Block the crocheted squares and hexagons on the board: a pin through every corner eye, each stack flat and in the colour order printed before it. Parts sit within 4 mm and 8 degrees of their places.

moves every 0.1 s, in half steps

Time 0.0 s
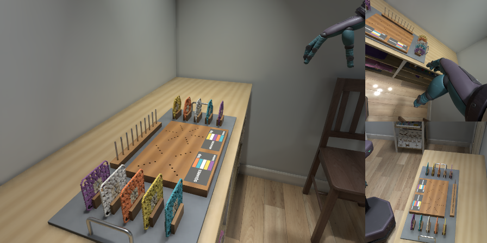C525 R613531426500600500415500553096t515488623i521606624m504606625r487607622l472604602e653430343

hold
R500494498
R500480498e500482500
R500466500e500466500
R502460500e503458504
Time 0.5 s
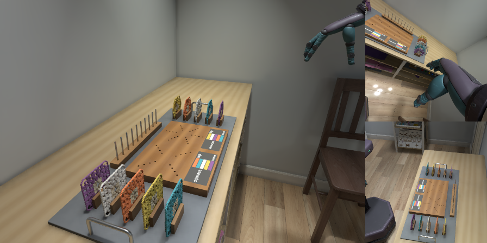C525 R613528426500600500415500553096t515488623i521606624m504606625r487607622l472604602e653427343

R502470500e503466504
hold
R500494498
hold
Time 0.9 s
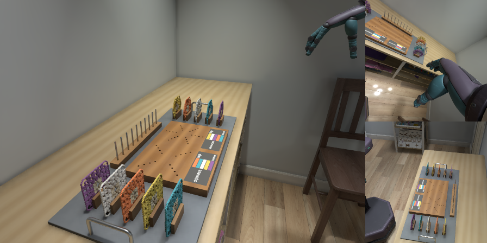C525 R613524426500600500415500553096t515488623i521606624m504606625r487607622l472604602e653423343

hold
B502499501
B508495505
B519490510
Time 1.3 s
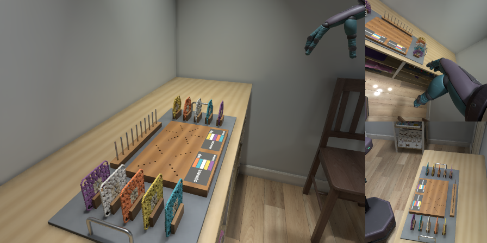C525 R613524426500600500415500553096t515488623i521606624m504606625r487607622l472604602e652423344

B531484516
B541478521
B548474526
B553472529
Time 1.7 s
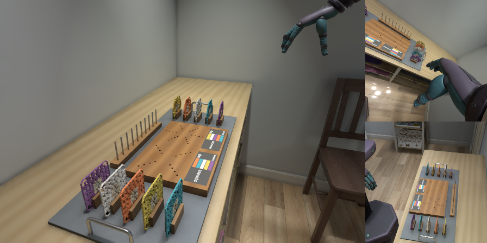C525 R596524440500600500412500547096t515488623i521606624m504606625r487607622l472604602e641423360

B556471530
B557471531
B555472530
B550474527
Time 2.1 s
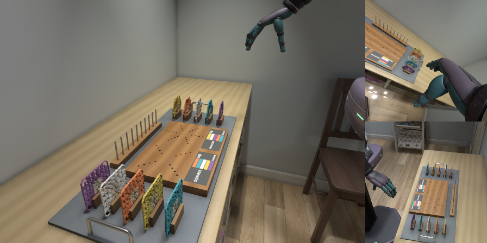C525 R573524456500600500408500540096t515488623i521606624m504606625r487607622l472604602e622423382

B543477523
B535482519
B525487514
B514492508
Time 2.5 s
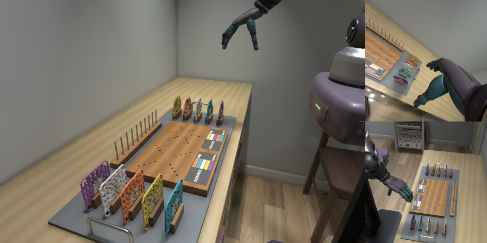C525 R553524468500600500406500534096t515488623i521606624m504606625r487607622l472604602e609423395

hold
hold
hold
hold
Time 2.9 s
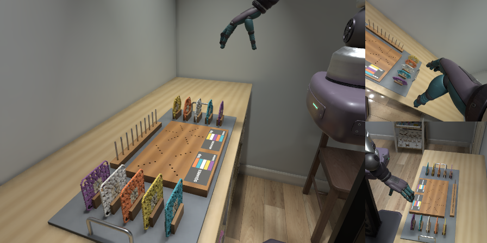C525 R551524468500600500406500533096t515488623i521606624m504606625r487607622l472604602e608423396

hold
hold
hold
hold
Rm500499500
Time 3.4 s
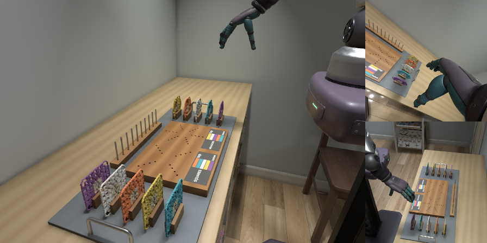C525 R551524469500600500406500533096t515488623i521606624m504606625r487607622l472604602e608423397

Ri498500500m500488501r500494501l500499500
Ri496500500m500457488r500467498l502482507
Ri495500500m502443464r502439474l505451500
Rm502459455r502447453l507439474
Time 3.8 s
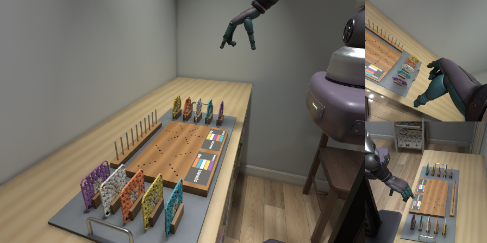C525 R551524469500600500406500533076t515488623i516605624m505552600r487553606l474565607e608423397

Ri498500500m502483467r504473453l505459452
Rr502494474l503486463
Rm500498493r500499492l500500483
Rr500500495l500501494
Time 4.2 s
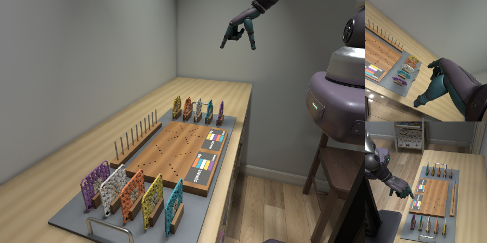C525 R551524469500600500406500533072t515488623i515605624m506544576r490540570l478538562e608423397

R493504497t500510501i500490501
R481512495t500512502i500489502
R464522492500500502500t500513500i500487499
R449532488t500510496i500487491
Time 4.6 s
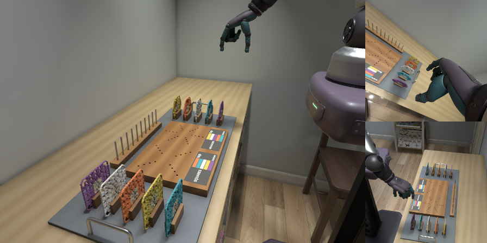C525 R547527468500600500406500533050t515502624i515590624m506543574r490540566l478539559e608423399

R437540484t500511489i500487485
R428544481500500502500t501512483i501490485
R422548482503500504500t501510486i501491491
R420550480t501512492i501490497
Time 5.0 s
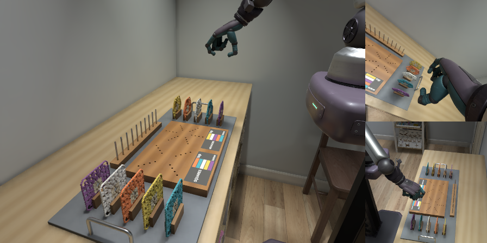C525 R534535465498600500406498533027t517517607i516575608m506543574r490540566l478539559e605426406

R418552481503500504500t500510498i501488500
R418552479501500504500t501511500i501489500
R418552481501500504500i501495500
R418550481501500504500t501505500i501496500
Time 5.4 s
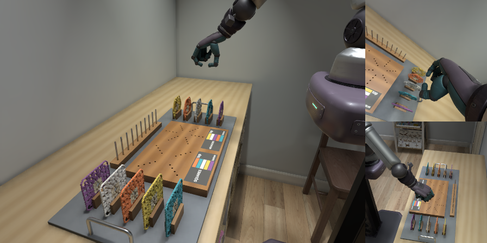C525 R519544462497600501406497533009t517529607i518564608m506543574r490540566l478539559e599431417

R418550481i500498499
R418550479503500504500t500503497i502490495m500500498r500501498l501500499
R418550479t500502500i500499500m500501500r500501500l501500500
R418550481503500504500t500505498i500495499m500501499r500500499l500500499
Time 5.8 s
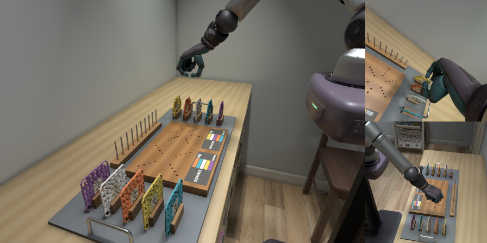C525 R503554459495600501406495533004t518532606i519559606m506543573r490541566l479539559e588438425

R418550481t500500501i499504502m500500501r500500501l500500501
R420552480501500504500
R420552478501500504500
R420550478503500504500
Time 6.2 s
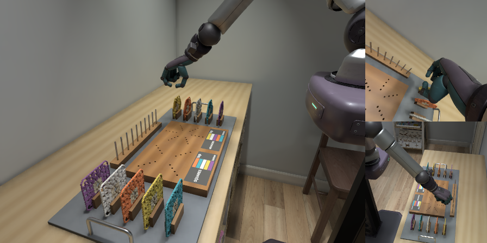C525 R488563456493600502406493533005t518533606i518561608m506543574r490541566l479539560e576446431

R420550480503500504500
R424552482503500504500
R437554484501500504500
R454554489
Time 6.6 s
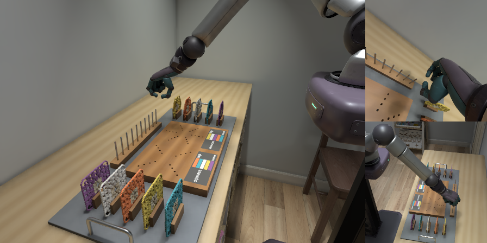C525 R475573453492600502406491533005t518532606i518561608m506543574r490541566l479539560e564456434

R468552493
R481548495
R491544495
R498538498
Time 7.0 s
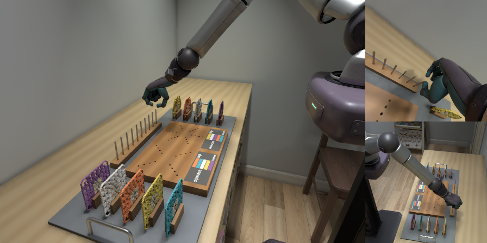C525 R472581453491600502406491533005t518532606i518561608m506543574r490541566l479539560e560464437

R500536498
R502534498e506540525
R502526500e505534521
R502514500e504522514
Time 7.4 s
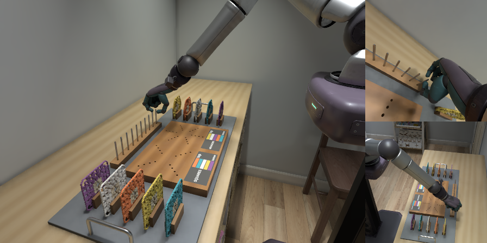C525 R471587452491600502406491533005t518532606i518561608m506543574r490541566l479539560e560471441

Re501508504
hold
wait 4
R504498497
hold
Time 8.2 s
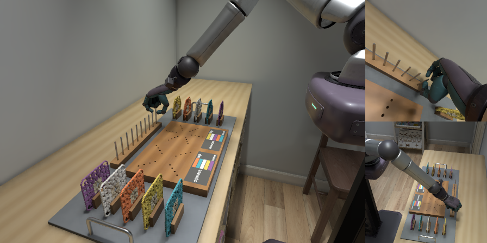C525 R471588452491600502406491533005t518532606i518561608m506543574r490541566l479539560e561472442

hold
hold
R500498500
R500496502
hold
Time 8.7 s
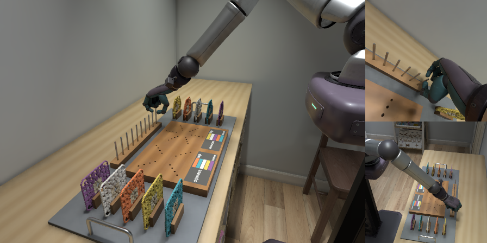C525 R471588453491600503406491533005t518532606i518561608m506543574r490541566l479539560e561472442

hold
hold
Rt500505500i500495500
hold
Ri501495500
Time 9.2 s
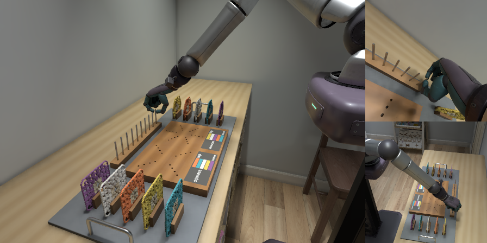C525 R471588453491600503406491533000t518537606i518557608m506543574r490541566l479539560e561472442

Ri501495500
Ri501495500
Rt500497500i499500500
Rt500500499i500499499r500500499l500500499
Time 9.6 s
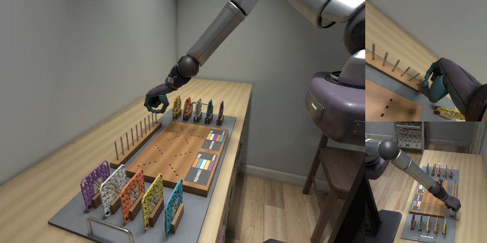C525 R471588453491600503406491533000t518536606i519555608m506543574r490541566l479539560e561472442

Rt500503497i500497497m500500497r500500497l501500497
R500496500t500505498i501495498
R500484500m500500497r500500497l501500497
R502466500m500500497r500500497
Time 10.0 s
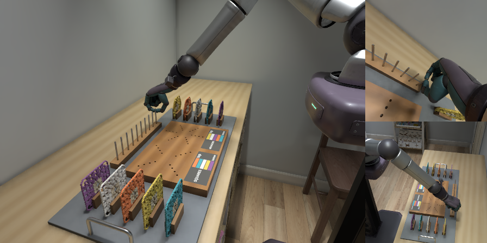C525 R471586453491600503406491533000t517537606i519553608m506543570r490540563l479539556e560471441

R504450497i501496498m500500497r500500497l500500498
R511444492t501504498m500500497r500500497l500500498
R536452474m500500497r500500497l500501498
R569468452
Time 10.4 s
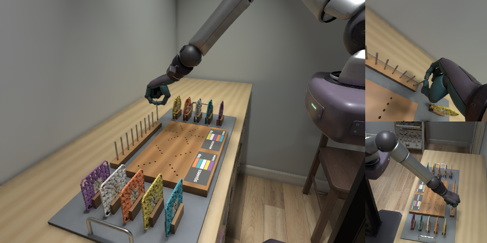C525 R475578450491600503406491533000t518537606i520553608m506543566r491540559l479540553e562462437

R595482436m500500497r500501498l500501498
R606490428
R609494424
R609496424m500501499r499501498l500501499
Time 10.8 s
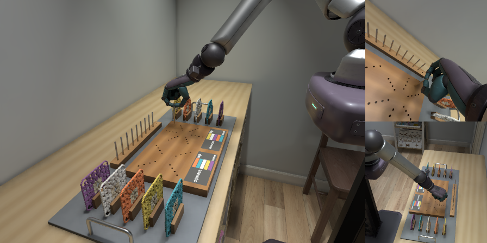C525 R493576438491600503406490533000t518537606i520553608m506543564r491541557l479540552e577458441

R607498424500500500500
R600500429e566502518
R578510445m500501499r500502499
R553518463
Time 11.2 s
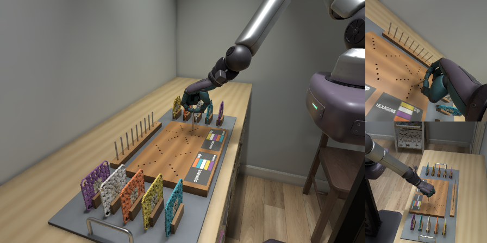C525 R508576427491600503406490533000t518537606i520553608m506545563r490542556l478541551e589458444

R527518481
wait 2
R502500498
hold
R500500500
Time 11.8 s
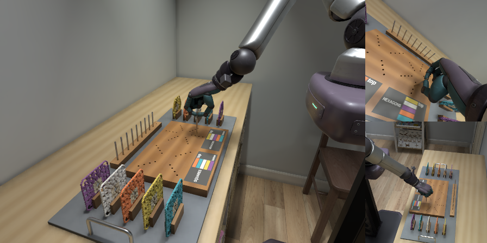C525 R511579425491600503406490533000t518537606i520553608m506545563r490543556l478541551e590461446

R497502505
R496506511
R495510509
R499514504
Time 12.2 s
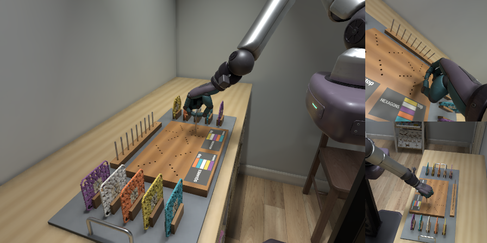C525 R511580426491600503406491533000t518537606i520553608m506545563r490543556l478541551e590462446

R500514500
R502516500
R502516500
R502518498
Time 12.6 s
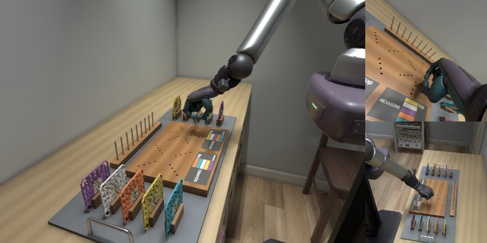C525 R510583426491600503406491533000t518537606i520553608m506545563r490543556l478541551e589465448

R501516496
R500514498
R500510498
hold
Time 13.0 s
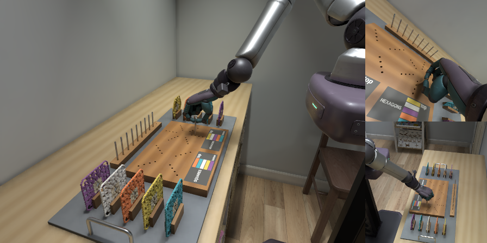C525 R510586426491600503406491533000t518537606i520553608m506545563r490543556l478541551e588468450

R502500498
hold
hold
R502500500t501502499i500498499
R502498500t500499500i500499500
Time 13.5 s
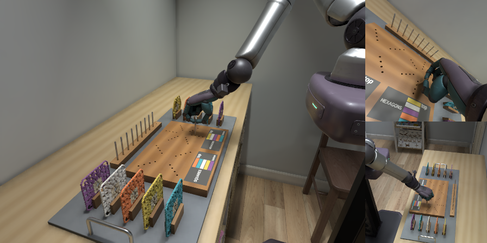C525 R510586426491600503406491533000t518537606i520553608m506545563r490543556l478541551e588469450

R502480500t500498500i500502500
R496462501t500496500i500504500
R470458513t500495500i499509500m500499503r500499502l500499502e490458475
R439468526t500497500i499507500m500499506r500496504l501497503
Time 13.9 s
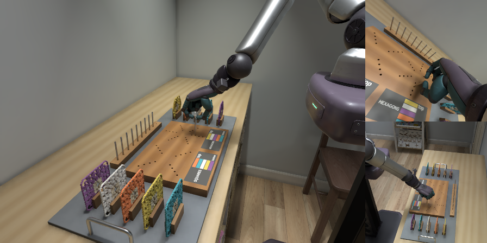C525 R509581427491600503406490533004t518533606i519558608m506545563r490543556l478541551e588463447

R407482541t500500501i499504500m500500506r500499505l500498505
R391492550m500500506r500499503
R383496553m500500505r500501504l500500502
R383498553m500499504l501500502
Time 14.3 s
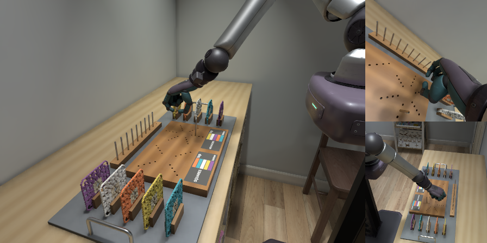C525 R491579435491600503406491533005t518533607i518562608m506544571r490541562l478539556e575461442

R385498553m500500502r500500503e414512469
R394502549m500500502l501500502
R421516537m500500501r500500502l500500502
R453532522r500499501
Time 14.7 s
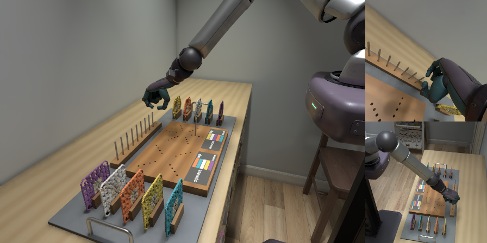C525 R472580444491600503406491533005t518533607i518562608m506544574r490541565l479539559e560463437

R481542509r500499501
R494542503
R500528500
hold
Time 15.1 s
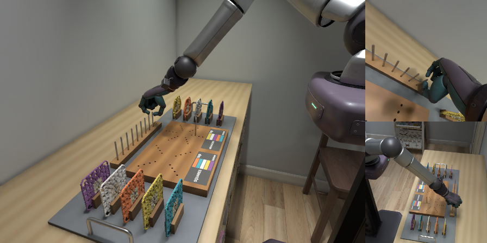C525 R469587446491600503406491533005t518533607i518562608m506544574r490540566l478539559e557471439

hold
hold
Rt500505500i500495500
hold
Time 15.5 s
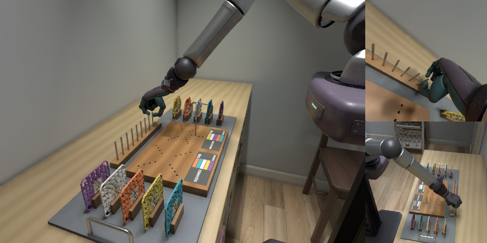C525 R469588446491600503406491533001t518535607i518559608m506543574r490540566l478539559e557471440

Ri500495500
Ri501495500
Ri501495500
Rt500497500i500499500
